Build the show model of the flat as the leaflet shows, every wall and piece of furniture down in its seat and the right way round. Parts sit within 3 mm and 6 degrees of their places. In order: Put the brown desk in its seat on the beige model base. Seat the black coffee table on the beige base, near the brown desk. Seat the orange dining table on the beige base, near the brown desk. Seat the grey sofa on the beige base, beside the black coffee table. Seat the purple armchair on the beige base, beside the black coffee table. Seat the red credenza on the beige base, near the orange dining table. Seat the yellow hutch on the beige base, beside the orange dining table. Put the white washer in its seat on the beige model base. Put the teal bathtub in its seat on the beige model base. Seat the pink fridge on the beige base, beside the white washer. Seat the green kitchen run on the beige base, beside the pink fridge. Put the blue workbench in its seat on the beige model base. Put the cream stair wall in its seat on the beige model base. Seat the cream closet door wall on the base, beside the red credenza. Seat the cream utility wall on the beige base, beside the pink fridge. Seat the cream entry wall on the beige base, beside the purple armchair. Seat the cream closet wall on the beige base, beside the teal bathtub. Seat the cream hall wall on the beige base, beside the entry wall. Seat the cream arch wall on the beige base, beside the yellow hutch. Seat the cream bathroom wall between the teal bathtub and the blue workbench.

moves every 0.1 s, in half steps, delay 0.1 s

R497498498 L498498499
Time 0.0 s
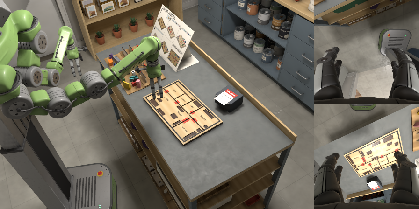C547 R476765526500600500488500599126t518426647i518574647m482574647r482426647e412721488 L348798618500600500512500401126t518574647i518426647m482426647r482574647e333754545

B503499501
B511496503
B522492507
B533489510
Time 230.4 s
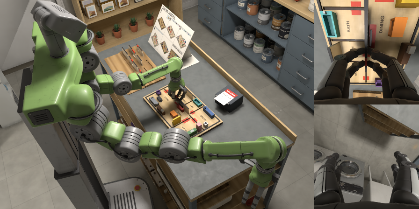C547 R572765381500600500560500580126t518426647i518574647m482574647r482426647e497716399 L502822558501600499414501448001t518507647i518490646m482490646r482507646e431756526

L497502500t500501500i500501500m500501500r500499500
Li500499500m500499500r500501500
Lt500501500i500499500m500498500r500501500
L496500502t500501500i500498500m500498500r500501500
L497494503t500502500i500498500m500498500r500502500
L499484502t500508500i500493500m500494500r500506500
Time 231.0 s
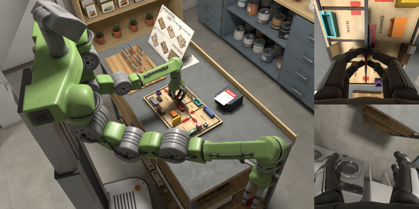C547 R572765381500600500560500580126t518426647i518574647m482574647r482426647e497716399 L502823558501600499414501448005t518509647i518488646m482488646r482509647e431756526

L496472505i500495500m500495500r500506500
L484460518i500498500m500498500r500505500
L470458537
L447466566502502501500
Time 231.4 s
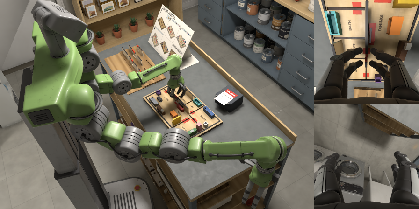C547 R572765381500600500560500580126t518426647i518574647m482574647r482426647e497716399 L501818560501600499414501448018t518516647i518483646m482483646r482515646e430754527

L429478590
L420490603
L417500606499502502500
L416504607
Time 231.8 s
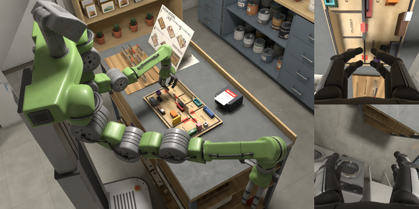C547 R572765381500600501560500580126t518426647i518574647m482574647r482426647e497716399 L488812577501600500414501449018t518517647i518483646m482484646r482516646e426753531

L418504609502502501500
L419502607
L416502607
L416502607502502501500
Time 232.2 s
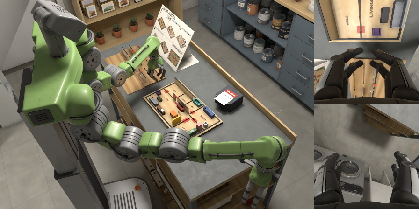C547 R572765381500600500560500580126t518426647i518574647m482574647r482426647e497716399 L471813600501600499413500450018t518517647i518483646m482484646r482516646e423753539

L416502607
L418502609503502500500
L419504607
L420504603
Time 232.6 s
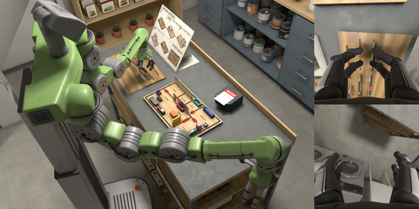C547 R572765381500600500560500580126t518426647i518574647m482574647r482426647e497716399 L453814623501600499413500452018t518517647i518483646m482484646r482516646e421751553

L425504597503502503500
L436506585
L448508569
L461510551
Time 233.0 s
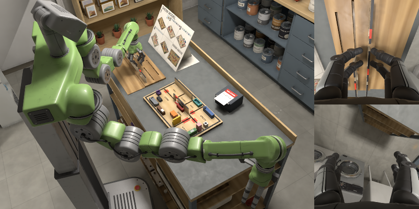C547 R572765381500600500560500580126t518426647i518574647m482574647r482426647e497716399 L438816643500600499412499453018t518517647i518483646m482484646r482516646e417746569

L474510536503502500500
L486508519
L495504506
L498502499
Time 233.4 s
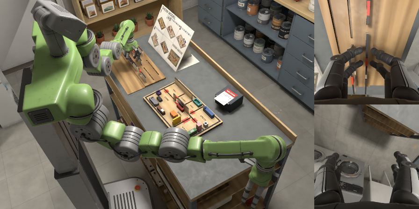C547 R571765381500600500560500580126t518426647i518574647m482574647r482426647e497716399 L431818652500600499412500453018t518517647i518483646m482484646r482516646e416742577

hold
hold
hold
hold
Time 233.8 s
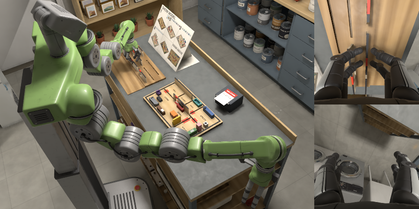C547 R572765381500600500560500580126t518426647i518574647m482574647r482426647e497716399 L431818652500600500412500453018t518517647i518483646m482484646r482516646e416743577

hold
hold
L498498496
hold
hold
L500498497
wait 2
L497506497
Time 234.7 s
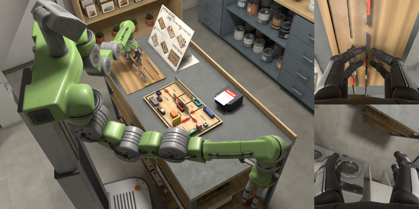C547 R572765381500600500560500580126t518426647i518574647m482574647r482426647e497716399 L431819652500600500412500453018t518517647i518483646m482484646r482516646e416743577

L498516496
L498522496
L498522496
L498516496
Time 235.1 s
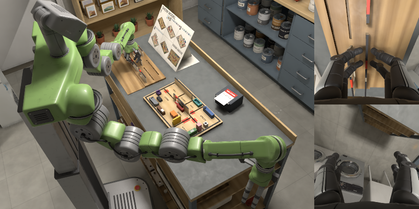C547 R572765381500600500560500580126t518426647i518574647m482574647r482426647e497716399 L431822651500600500412500453018t518517647i518483646m482484646r482516646e416744577

L498506499
hold
hold
L498498499
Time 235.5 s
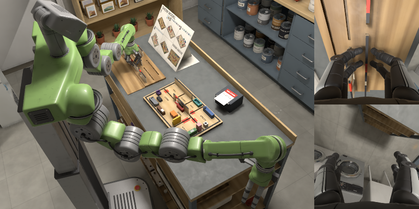C547 R572765381500600500560500580126t518426647i518574647m482574647r482426647e497716399 L431824651500600500412500453018t518517647i518483646m482484646r482516646e416744577

hold
Lt500496499i500502500m500502500r500497500
Lt500494499i500504500m500504500r500495500
Lt500495500i500504500
Lt500496500i500504500m500504500r500495500
Lt500496500i500504500m500504500r500495500
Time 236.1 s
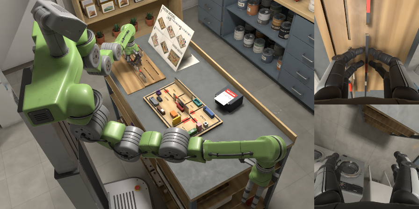C547 R572765381500600500560500580126t518426647i518574647m482574647r482426647e497716399 L431824651500600500412500453009t518512646i518486646m482487646r482512647e416744577

Lt500495500i500504500m500504500r500495500
Li500504500m500504500r500495500
Lt500498499i500505498m500505498r500495498
Lt500493496i500512494m500512494r500488494
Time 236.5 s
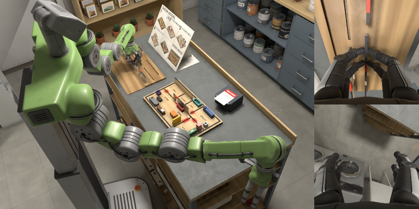C547 R572765381500600500560500580126t518426647i518574647m482574647r482426647e497716399 L431824651500600500412500453003t518508647i518489647m482489647r482509647e416744577

Lt500488493i500519490m500519490r500481489
hold
Lt500488494
hold
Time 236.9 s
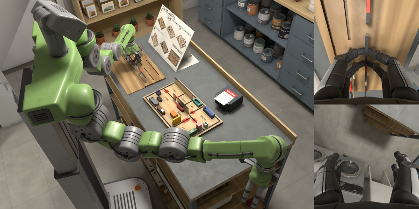C547 R572765381500600500560500580126t518426647i518574647m482574647r482426647e497716399 L431824651500600500412500453001t518507646i518491646m482491646r482507646e416744577

hold
L498486499
L500470497
L498448496e499496492
L502432491e501496487
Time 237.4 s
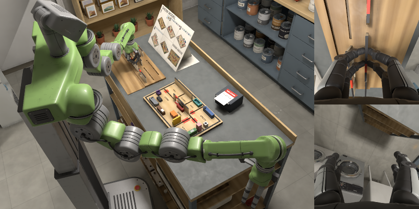C547 R572765381500600500560500580126t518426647i518574647m482574647r482426647e497716399 L431820651500600500412500453001t518507646i518491646m482491646r482507646e416744577

Re503506500 L514428475e502498494
L530438454
L548458428
L564472407500498500500
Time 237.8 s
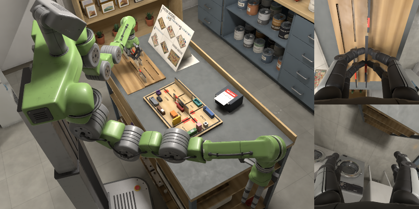C547 R571765381500600500560500580126t518426647i518574647m482574647r482426647e498717399 L436807645500600501412500453001t518507646i518491646m482491646r482507646e416744571

L574486395
L574492392497498500500
L574498392
L575498393498498499500
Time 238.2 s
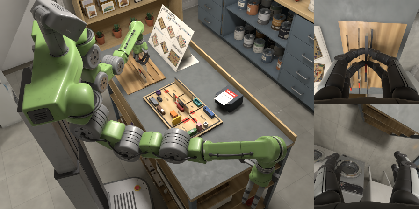C547 R572765381500600500560500580126t518426647i518574647m482574647r482426647e498717399 L451804623499600501412500452001t518507646i518491646m482491646r482507646e420749555

L574498395
L574498392497498500500
L574498392
L575500393
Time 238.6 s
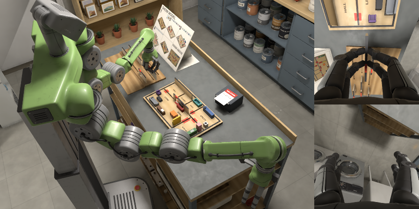C547 R572765381500600500560500580126t518426647i518574647m482574647r482426647e498717399 L467803601499600501413500451001t518507646i518491646m482491646r482507646e422750540

L575500393498498499500
L575498393
L574498395
L574498395498498499500
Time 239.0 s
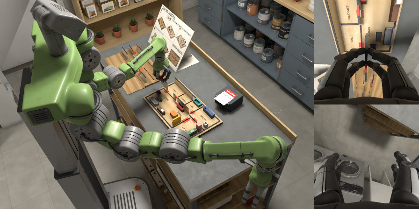C547 R572765381500600500560500580126t518426647i518574647m482574647r482426647e498717399 L483803579499600501413500450001t518507646i518491646m482491646r482507646e423749531

L574498392
L574496395498498499500e534494479
L574498395497498500500e540494482
L573498396e546490482
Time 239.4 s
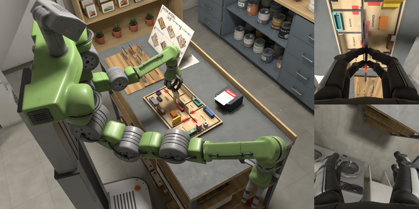C547 R572765381500600500560500580126t518426647i518574647m482574647r482426647e498717399 L499802556499600502414500449001t518507646i518491646m482491646r482507646e428747525

L573496396498498499500e550488480
L573498396
L567502402
L562504411
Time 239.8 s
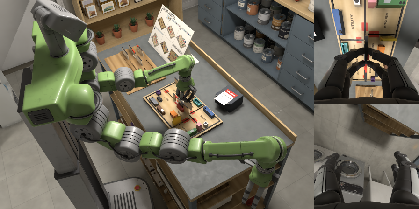C547 R572765381500600500560500580126t518426647i518574647m482574647r482426647e497717399 L515802534499600501415500448001t518507646i518491646m482491646r482507646e438745520

L553508424497498497500
L543512439
L527518460
L515520474
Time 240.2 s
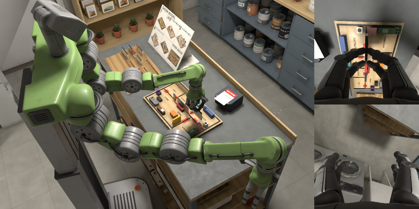C547 R572765381500600500560500580126t518426647i518574647m482574647r482426647e497717399 L526805519499600501415499447001t518507646i518491646m482491646r482507646e449742515

L506514487
L500508497
hold
hold
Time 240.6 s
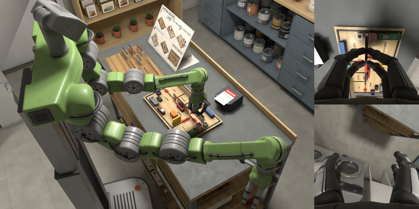C547 R572765381500600500560500580126t518426647i518574647m482574647r482426647e497717399 L528808516499600500415500447001t518507646i518491646m482491646r482507646e451743514

hold
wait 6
L496498505
hold
hold
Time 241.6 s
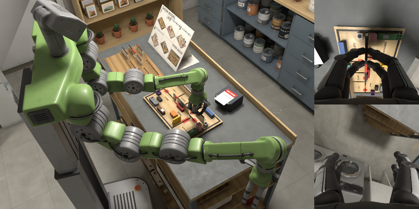C547 R572765381500600500560500580126t518426647i518574647m482574647r482426647e497717399 L528808516500600500415500447001t518507646i518491646m482491646r482507646e450743514

hold
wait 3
L496508502501500498500
L496518502
L496534502
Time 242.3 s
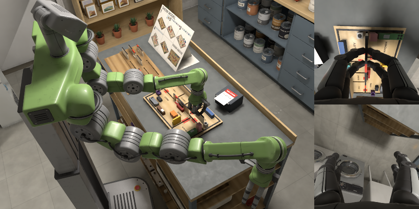C547 R572765381500600500560500580126t518426647i518574647m482574647r482426647e497717399 L528809517500600501415500447001t518507646i518491646m482491646r482507646e450744514

L499544502
L499542502
L496532502
L496520502
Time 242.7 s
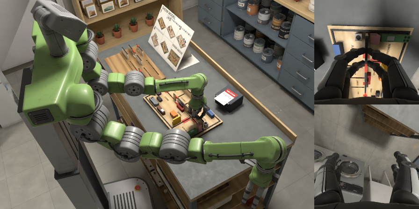C547 R572765381500600500560500580126t518426647i518574647m482574647r482426647e497717399 L528817517500600501415500447001t518507646i518491646m482491646r482507646e451747514

L496510502
hold
hold
hold
L499502502
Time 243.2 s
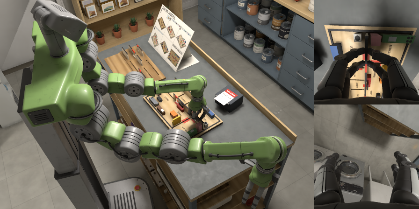C547 R572765381500600500560500580126t518426647i518574647m482574647r482426647e497717399 L528820517500600501415501447001t518507646i518491646m482491646r482507646e450748514

L499506502
L497506503
L496506502
L497506500
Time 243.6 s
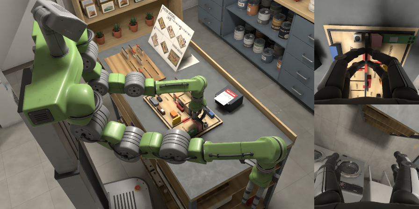C547 R572765381500600500560500580126t518426647i518574647m482574647r482426647e497717399 L528821517500600501415500447001t518507646i518491646m482491646r482507646e451748514

L497506500
L496508502i500517492m500519491r500483492
L496508502
hold
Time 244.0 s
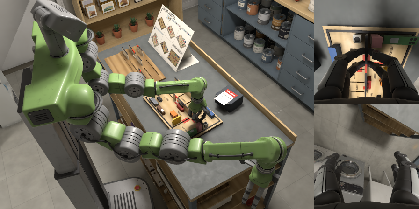C547 R572765381500600501561500580126t518426647i518574647m482574647r482426647e497717399 L528822517500600501415501447001t518507646i518491646m482491646r482507646e451749514

L496504505
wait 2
L496502502
hold
Lt500491496i500513495m500514494r500486494
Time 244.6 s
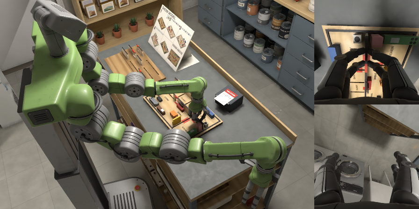C547 R572765381500600500560500580126t518426647i518574647m482574647r482426647e497717399 L528822517500600501415501447001t518507646i518490646m482491646r482508646e451749514

Lt500497498i500505498m500505498r500495498
L496504502t500501500i500499500m500499500r500501500
Lt500501500i500499500m500499500r500501500
L496502502t500502500i500498500m500498500r500501500
Lt500502500i500498500m500498500r500502500
L497494500t500505500i500495500m500495500r500507500
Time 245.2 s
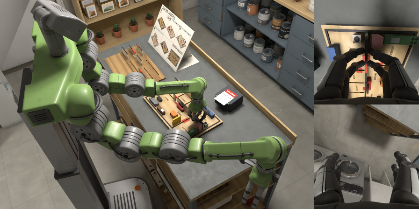C547 R572765381500600500560500580126t518426647i518574647m482574647r482426647e497717399 L528823517500600501415500447006t518510646i518488646m482488646r482510647e451749514

L497482500t500505500
L495470503t500504500i500497500
L484460518
L468458539t500501501
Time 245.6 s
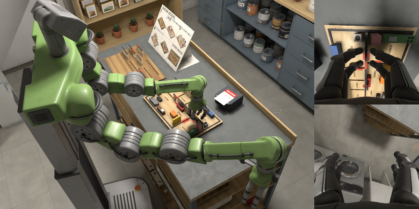C547 R572765381500600500560500580126t518426647i518574647m482574647r482426647e497717399 L527819517500600501415501447015t518515646i518484646m482484646r482516647e450748514

L447464566
L430476588500502500500t500501500e446512527
L420490603e441518528
L416498607e445518526
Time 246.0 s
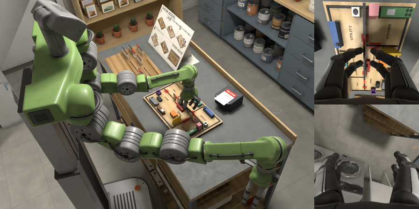C547 R572765381500600501560500580126t518426647i518574647m482574647r482426647e497717399 L516812532501600501415501448017t518516647i518484646m482484646r482516647e440749518

L415502606500502503500e449514524
L415504606e455512521
L416504607502502501500e460510521
L416504607502502501500e466510521
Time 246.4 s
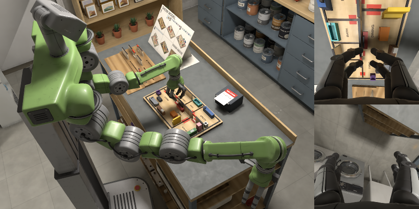C547 R572765381500600500560500580126t518426647i518574647m482574647r482426647e498717399 L499813555501600500414501449017t518517646i518484646m482484646r482516647e428752523

L415504609502502501500e473510522
Re503498500 L416504607502502501500e480510525
L416504607500502500500
L416504607500502500500
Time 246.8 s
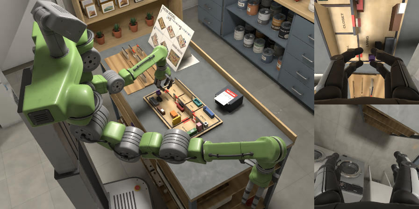C547 R572765381500600500560500580126t518426647i518574647m482574647r482426647e498717399 L481813577501600500413501450017t518517646i518484646m482484646r482516647e421754527

L416504607502502501500
L415504606502502501500
L419504602502502501500
L425506597502502501500
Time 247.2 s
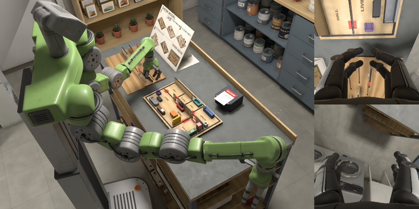C547 R572765381500600500560500580126t518426647i518574647m482574647r482426647e498717399 L464814599501600499412500452017t518517646i518484646m482484646r482516647e419755535

L434508584502502501500
L445508569502502501500
L459510552
L471512536
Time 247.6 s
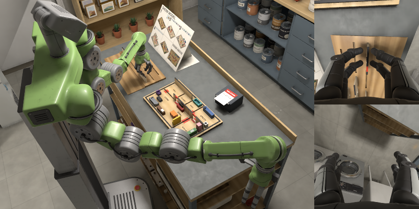C547 R572765381500600500560500580126t518426647i518574647m482574647r482426647e498717399 L451816616500600499412500453017t518517646i518484646m482484646r482516647e418754545

L484510518
L492508506
hold
hold
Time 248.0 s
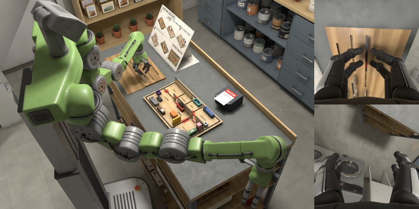C547 R572765381500600500560500580126t518426647i518574647m482574647r482426647e498717399 L448819620500600500412500453017t518517646i518484646m482484646r482516647e418754549

hold
hold
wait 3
L500500497
hold
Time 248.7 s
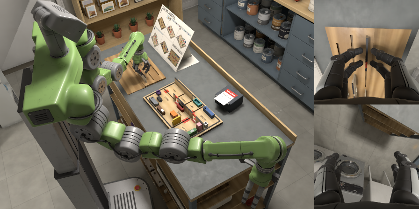C547 R572765381500600500560500580126t518426647i518574647m482574647r482426647e498717399 L448818620500600500412500453017t518517646i518484646m482484646r482516647e418754549

hold
L498498499
hold
L498500499
L498508499
L498516499
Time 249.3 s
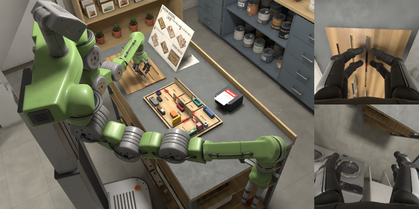C547 R572765381500600500560500580126t518426647i518574647m482574647r482426647e498717399 L448819619500600500412500453017t518517646i518484646m482484646r482516647e418755549

L498522499500502500500
L497522500
L496518499
L498510499
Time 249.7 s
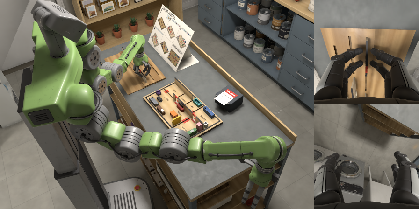C547 R572765381500600500560500580126t518426647i518574647m482574647r482426647e498717399 L448823619500600500411500454017t518517646i518484646m482484646r482516647e418756549

hold
hold
hold
Lt500496500i500504500m500504500r500495500
hold
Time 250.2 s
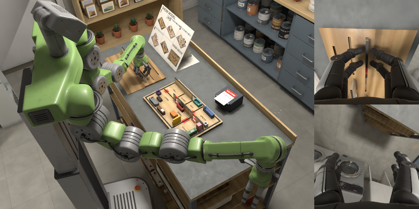C547 R572765381500600500560500580126t518426647i518574647m482574647r482426647e498717399 L448824619500600500411500454017t518516646i518484646m482484646r482516647e418756549

Lt500496500i500504500m500504500r500495500
Lt500496500i500504500m500504500r500494499
Lt500496500i500504500m500504500r500495500
Lt500496500i500504500m500504500r500495500
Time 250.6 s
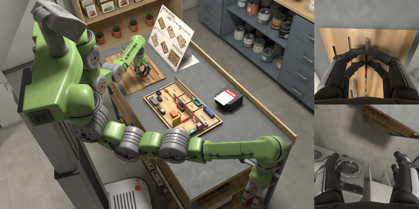C547 R572765381500600500560500580126t518426647i518574647m482574647r482426647e498717399 L448824619500600500411500454006t518511646i518489646m482489646r482510646e418756549

Lt500496500i500499500m500499500r500501500
Lt500497499i500505498m500505498r500494497
Lt500493496i500513494m500513494r500487494
Lt500489494i500521490m500520490r500481490
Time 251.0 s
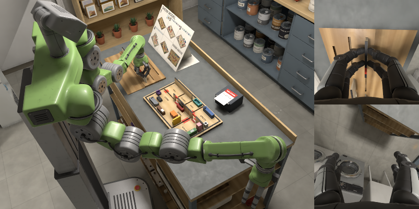C547 R572765381500600500560500580126t518426647i518574647m482574647r482426647e498717399 L448824619500600500411500454003t518508647i518490646m482489646r482508646e418756549

Lm500520490r500481490
Lt500488494i500518491m500519491
Lm500518491
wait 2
L497486500
L498472499
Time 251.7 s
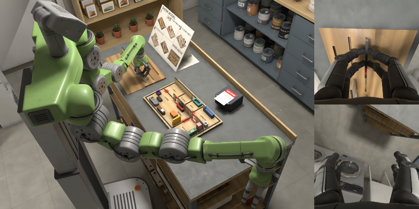C547 R572765381500600500560500580126t518426647i518574647m482574647r482426647e498717399 L448824619500600500411500454001t518508646i518491646m482491646r482507646e418756549

L502450494
L509432487
L529428470500498500500
L551436449500496500500e513482474
